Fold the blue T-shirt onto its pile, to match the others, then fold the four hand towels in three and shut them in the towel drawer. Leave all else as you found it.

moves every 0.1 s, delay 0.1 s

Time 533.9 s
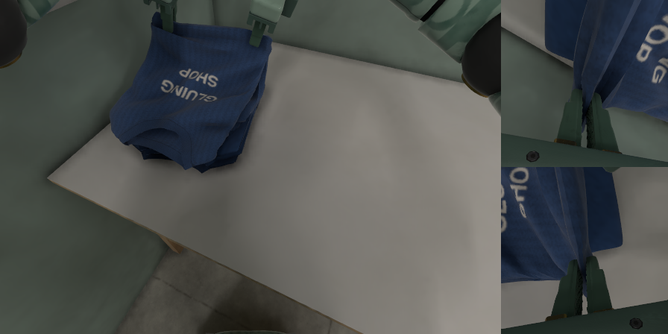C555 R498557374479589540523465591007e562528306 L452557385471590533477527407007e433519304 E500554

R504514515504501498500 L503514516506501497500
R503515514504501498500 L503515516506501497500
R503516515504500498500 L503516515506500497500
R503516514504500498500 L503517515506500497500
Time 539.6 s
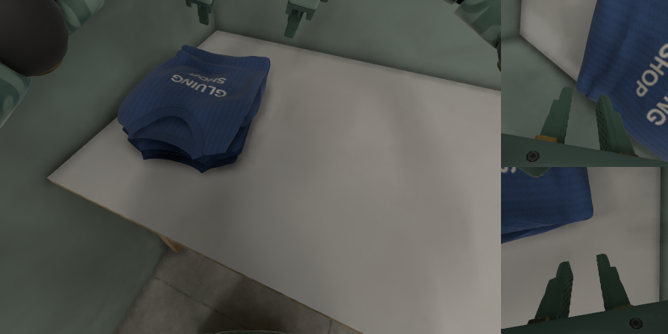C555 R518554382490590543522460589028e567523305 L471554394483583553478549416027e442520305 E500554

R501498498499500500500 L501498498
hold
L500499499
hold
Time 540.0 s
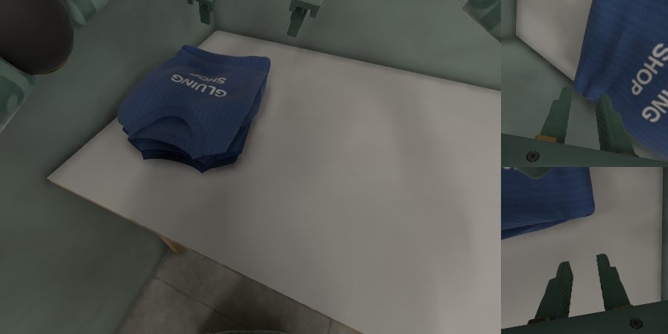C555 R519554382490590542522461589028e569522305 L472553393483584552478548415027e444520304 E500554

B500498500
R500500499 B499494499
B497490497
B496486496
B495482495
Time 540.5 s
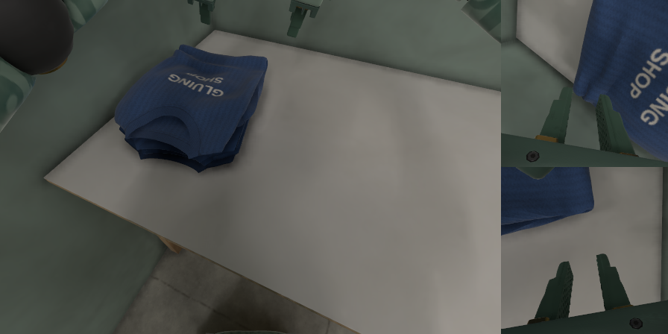C555 R519554382490590542522461589028e569522304 L472553393483584552478548415027e444520304 E500554

B493478493
B492474492
B492469491
B491466490
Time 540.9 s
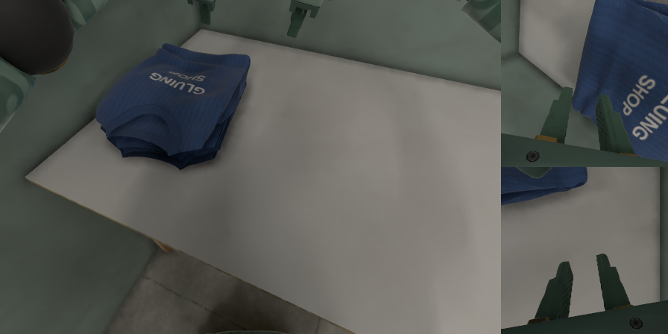C555 R519554382490590542522461589028e569522305 L472553393483584552478548415027e444520304 E500554

B489463489
B488459488
B487456488
B487453487
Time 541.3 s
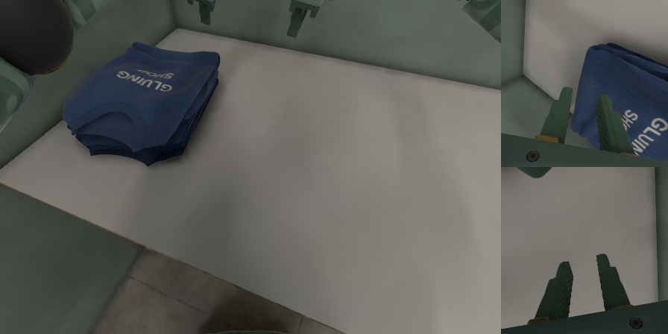C555 R519554382490590542522461589028e569522305 L472553393483584552478548415027e444520304 E500554

B486450485
B485448485
B484446484
B484444484
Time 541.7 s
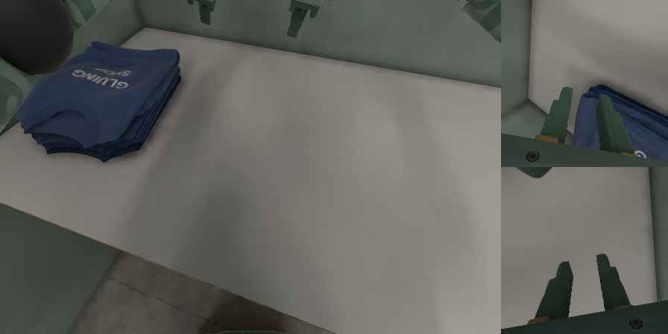C555 R519554382490590542522461589028e569522304 L472553393483584552478548415027e443520304 E500554

B483442483
B483441483
B483440482
B482439482
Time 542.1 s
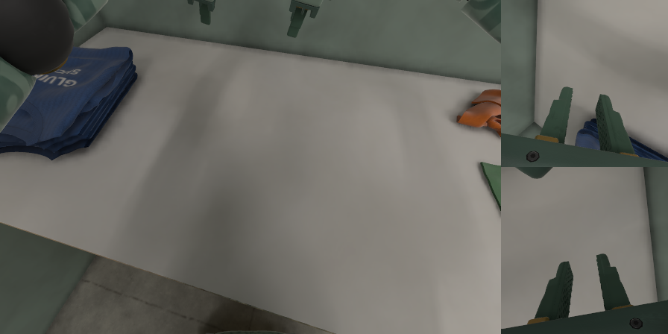C555 R519554382490590542522461589028e569522304 L472553393483584552478548415027e444520304 E500554

B482438482
B482438482
B482438482
B482439482
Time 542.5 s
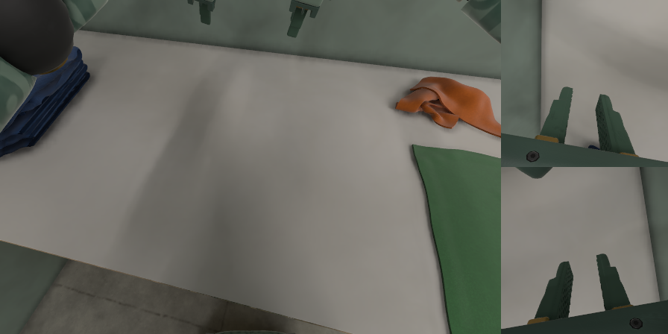C555 R519554382490590542522461589028e569522305 L472553393483584552478548415027e444520304 E500554

B482439482
B483440483
B483441483
B483443483
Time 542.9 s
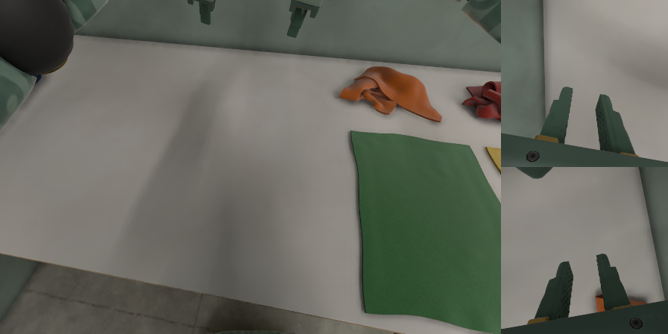C555 R518554382490590542522461589028e568522305 L472553393482584552478548415027e443520304 E500554

B484445484
B485447485
B485449485
B486451485
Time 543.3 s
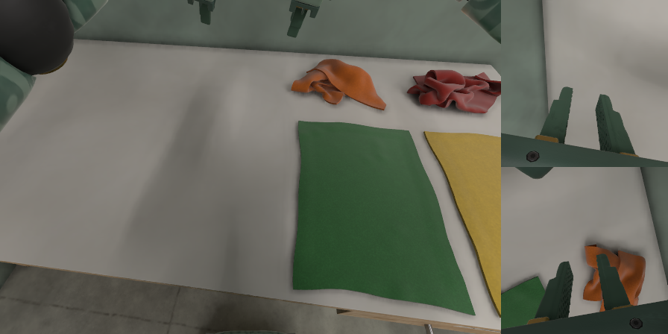C555 R519554382490590542522461589028e569522305 L472553393482584552478548415027e443520304 E500554

B487454487
B488457488
B489460488
B490464489
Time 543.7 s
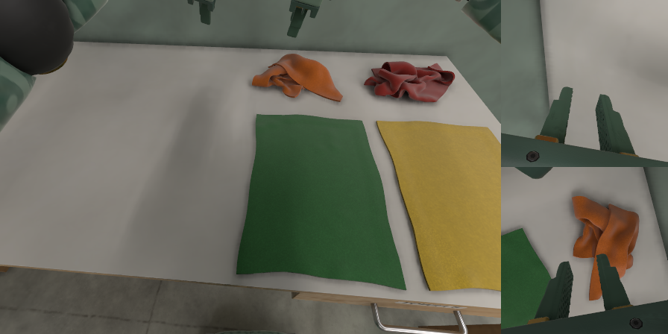C555 R519554382490590542522461589028e569522305 L472553393482584552478548415027e444520304 E500554

B490468491
B492471492
B493474493
B494479494
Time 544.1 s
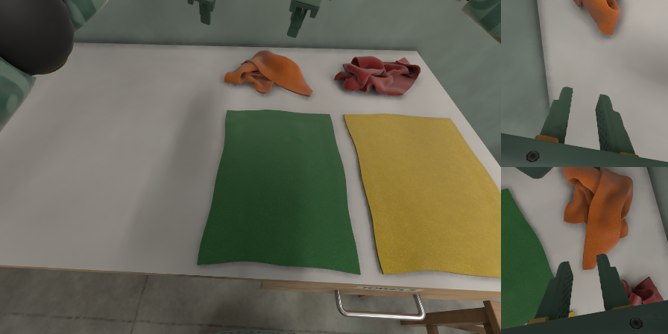C555 R519554382490590542522461589028e570522304 L472553393482584552478548415027e445520304 E500554

B495483495
B496487496
B498491497
hold
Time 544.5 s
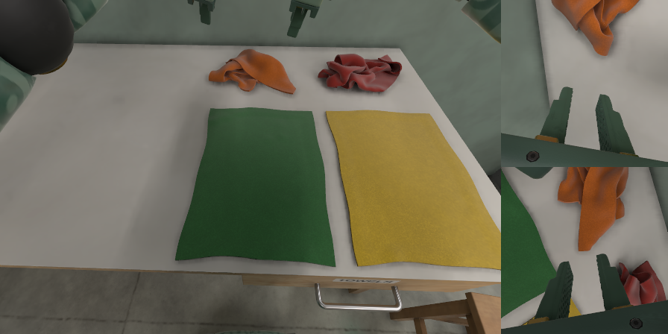C555 R519554382490590542522461589028e569522305 L472553393482584552478548415027e443520304 E500554

hold
hold
hold
hold
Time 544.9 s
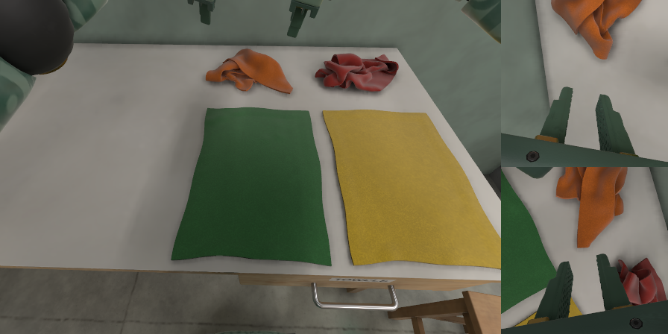C555 R519554382490590542522461589028e569522305 L472553393483584552478548415027e444520304 E500554

hold
hold
R502505497498499499513 L500505495497499499514
R505512494496498498500 L500513489494498497500
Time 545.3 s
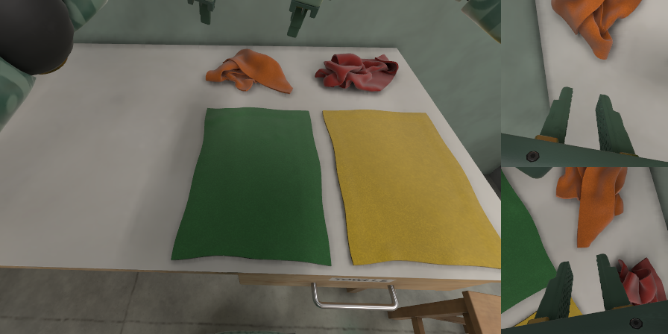C555 R519554382490590542522461589028e569522305 L472553393483584552478548415027e444520304 E500554

R509520490493496497500 L500521483491497496500
R511524488491495497500 L499526478488496495500
R513526487490495497500 L501527475487495494500
R513527486490495496500 L501528475486495494500
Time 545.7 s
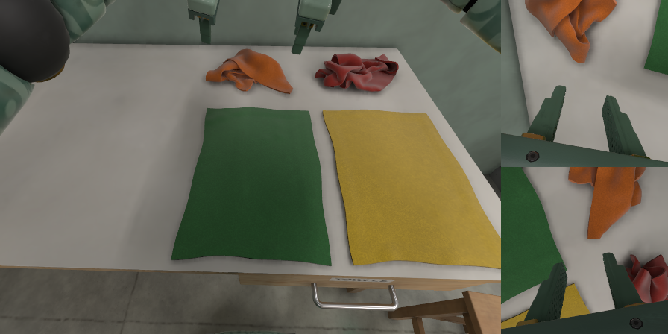C555 R522562378491594533516469594041e571525305 L472562387485590540484538409041e440523305 E500554

R512528487490494496500 L500529477486496494500
R510529488490494496500 L500530479486496494500
R507531490490495496500 L500531482487496494500
R505533491490496496500 L500534486487496495500
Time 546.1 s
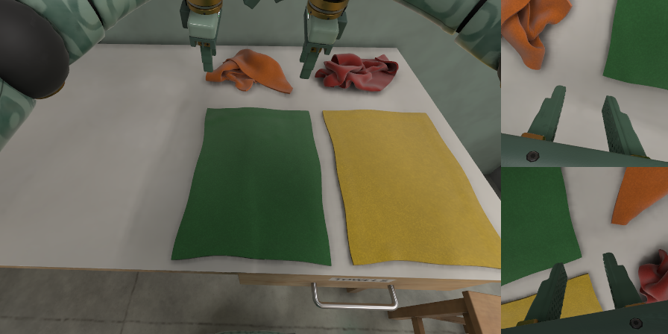C555 R527574373495598518507482598041e572529305 L472574377492598521493520402041e436529306 E500554

R503537493491498497500 L499538490489498496500
R501540495492499498500 L501540493491499496500
R501534496494500498500 L500535495494500497500
R500524497496500499500 L500525496496500498500
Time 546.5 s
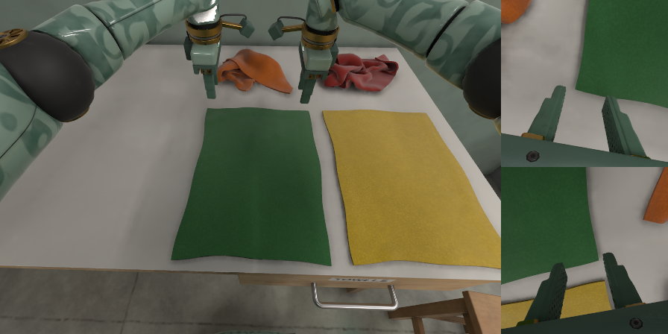C555 R528590370499600504502496600041e567536306 L472590373498600504498504400041e440537306 E500554

R500512498498500499500 L499512497498500499500
hold
hold
R500499499
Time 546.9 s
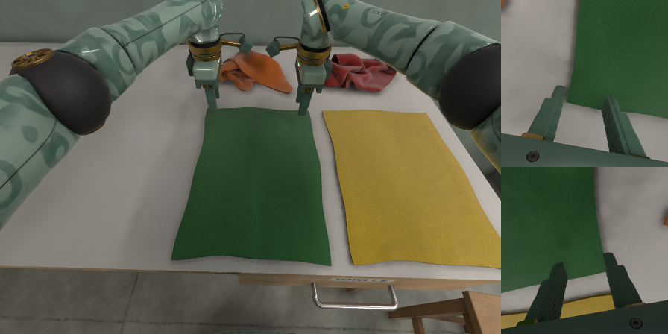C555 R529597370500600500502500600041e563539306 L472597372500600500498500400041e442541306 E500554

hold
hold
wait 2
L501499499
hold
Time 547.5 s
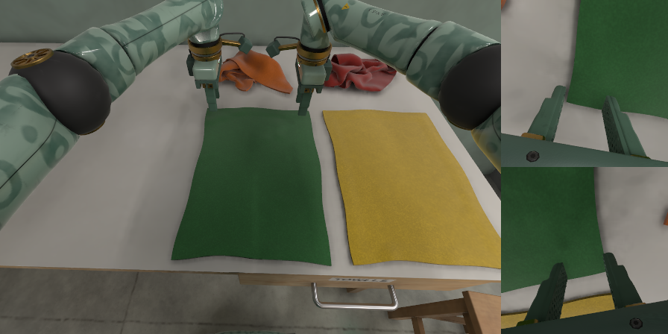C555 R529597370500600500502500600041e564539306 L472597372500600500498500400041e441541306 E500554

hold
hold
R500502499 L500502500
R500505499 L500506500
R500508500 L500510500
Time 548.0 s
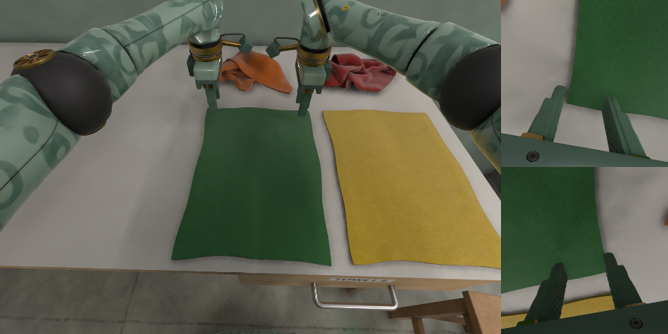C555 R529598369500600500502500600041e564539306 L473598372500600500498500400041e442541306 E500554

R500510500 L500512499
R500512499 L500513499
R499512499 L500513500
R499509499 L500510500
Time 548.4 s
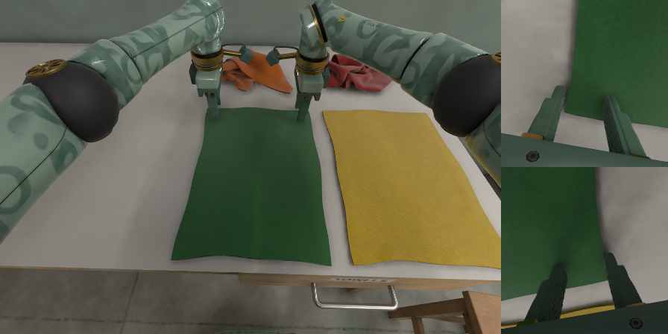C555 R529603369500600500502500600041e563542306 L473604372500600500498500400041e443544305 E500554

R500506499 L500507500
R500503499 L500504500
hold
R500503500
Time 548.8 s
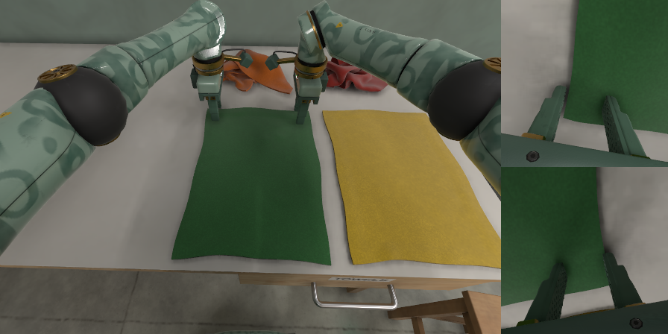C555 R529605370500600500502500600040e563543307 L473606372500600500498500400041e445545305 E500554

hold
L500503500
hold
hold
R500503499500500500493 L500503500500500500493
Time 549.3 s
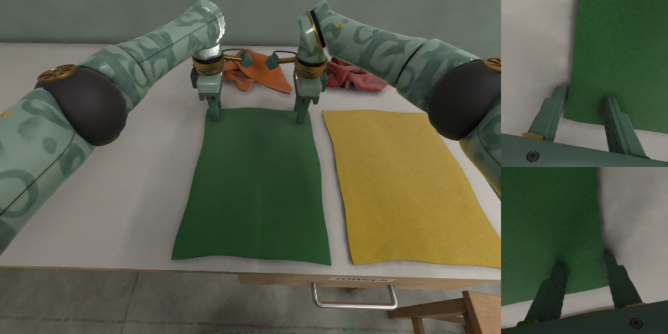C555 R529605370500600500502500600041e562543306 L473606372500600500498500400041e445545305 E500554

hold
R500503500 L500503501500500500493
R500503500500500500493
L499503501501500500493
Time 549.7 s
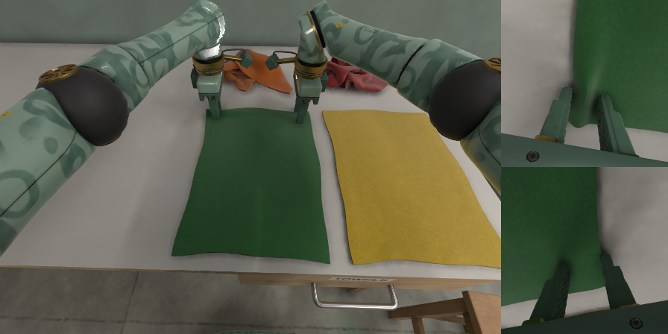C555 R529605370500600500502500600034e563543307 L473606372500600499498499400028e446545305 E500554

R500503500499500500493
L499503501500500500493
R501503500500500500493
L500503501501500500494
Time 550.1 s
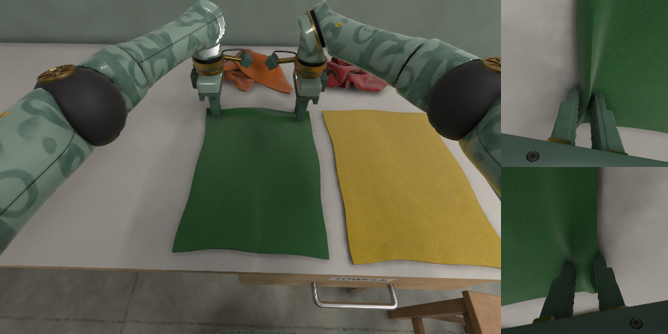C555 R528605370500600500502500600021e562543307 L473606372500600500498500400014e446545305 E500554

R501503500500500500494
L499503501500500500497
R501504500499500500496
hold
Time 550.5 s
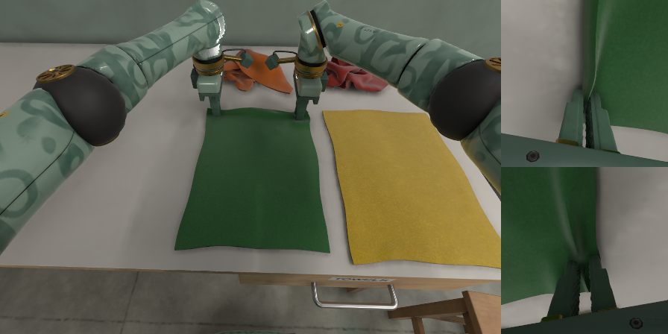C555 R529605370500600501502499600012e563543307 L473606372500600500497500400005e445545305 E500554

R501503500500501500497
L499503501501500500497
hold
hold
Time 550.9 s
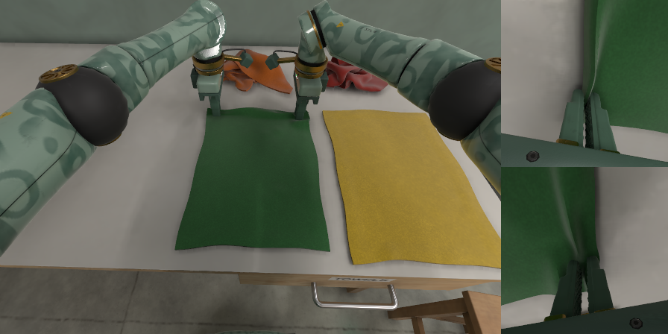C555 R528605370500600501503500600008e563543306 L473606372500600500497500400005e445545305 E500554

R501504500499500500497
hold
R501503499500500499500
hold
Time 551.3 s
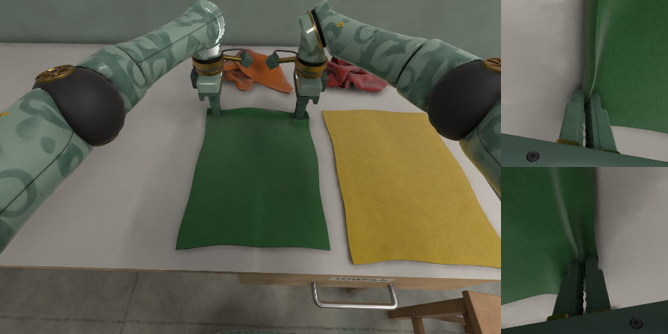C555 R528605370499600500502500600005e563543307 L473606372501600500497500400005e444545306 E500554

R501504500500500500497
hold
hold
R501498498 L499497499502499501500e486496502
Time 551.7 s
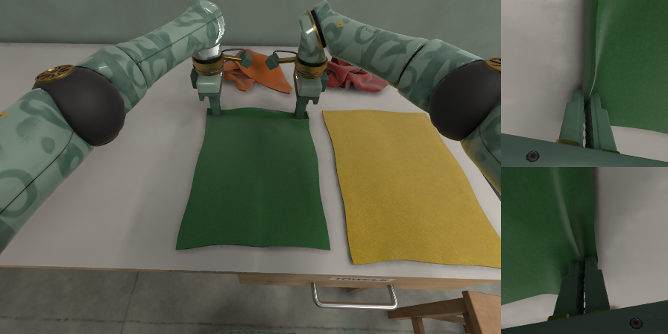C555 R528605370500600501502499600004e563543307 L473606372501600500497500400005e444545306 E500554

R501491496502500499500 L499489497503499501500e473493502
R501481494505500499500 L499479494505500500500e464490502
R501474492506500500500 L499471491507500499500e462486501
R501473490506500500500 L499469487508500499500
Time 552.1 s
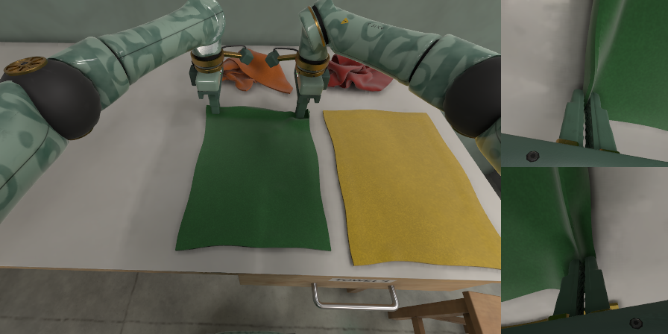C555 R528601368500600504502496600004e568541305 L473601370500600505498505400005e435542306 E500554

R500476487506500500500 L499472484508500500500
R500479483507500500500 L498476481508500500500
R500481478507500500500 L499479477509500500500
R500485475507500500500 L499484473509500500500
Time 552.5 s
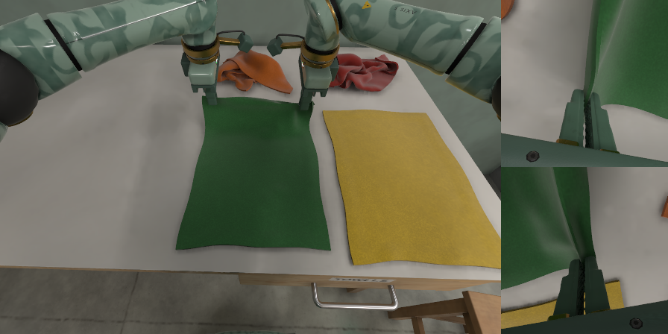C555 R528591363500599514502486599004e579537303 L473590364500599517498517402005e420536305 E500554

R500489474507500500500 L498488471509500500500
R500493474507500500500 L498492471509500500500
R500496473507501499500 L499495470509500500500
R500500472507501499500 L499500469509500500500
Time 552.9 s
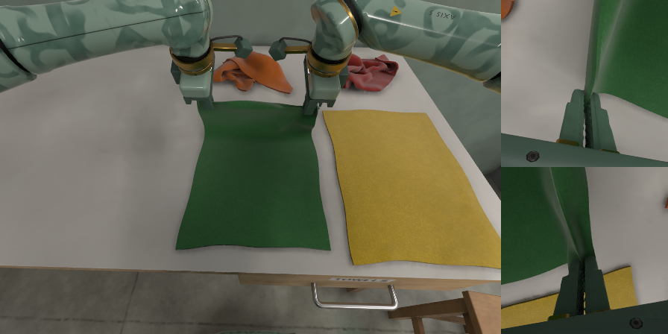C555 R528586352500597525502475597004e589535300 L472585353501595531498531405005e408533301 E500554

R500504472507500500500 L498503469509500500500
R500507473507500500500 L498507471509500500500
R500509474507500499500 L499510473509500500500
R500512476507500499500 L499515475509500500500
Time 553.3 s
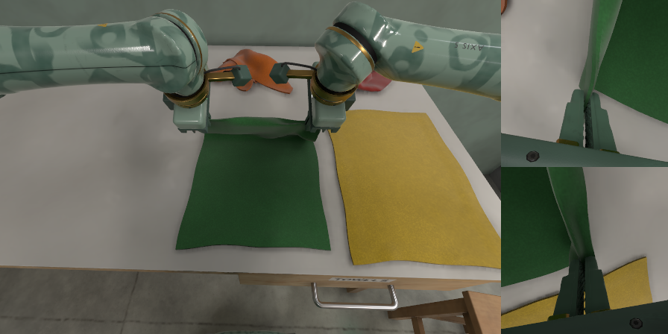C555 R528587340500594535502465594004e595536296 L472586340501590544498544410005e401532298 E500554

R500516478507500500500 L499518477510500500500
R501520483508500500500 L499522481510500500500
R500520487508500499500 L499523486511500500500
R500518491507500499500e500507500 L500521490509500500500
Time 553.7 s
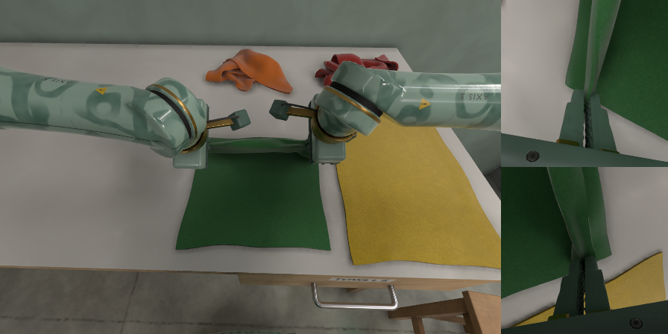C555 R528594331501589545502455589004e598541294 L472593331502583556498556417005e399537297 E500554

R500513494505501500500e498501501 L500515493507500500500
R501507497503501500500e500500500 L500508496
Re500499500
hold
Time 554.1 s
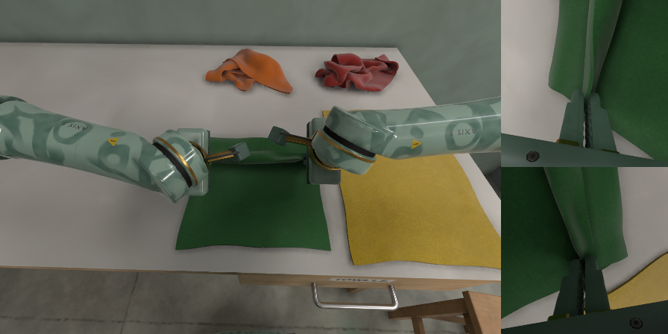C555 R528600329501585552502448585004e598542294 L472600327502577564498564423005e399544297 E500554

L499500500
R500499500500500500516 L499500500500499500515
hold
hold
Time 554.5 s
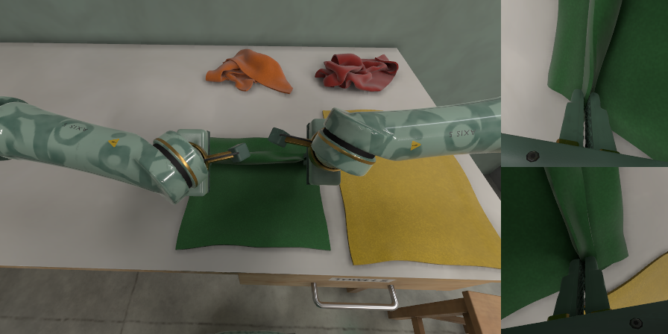C555 R528600329501585552502448585016e598542294 L472600327502577564499564423008e400544297 E500554

R500500499
hold
hold
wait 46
R500500497498500500521 L500500497497500500521
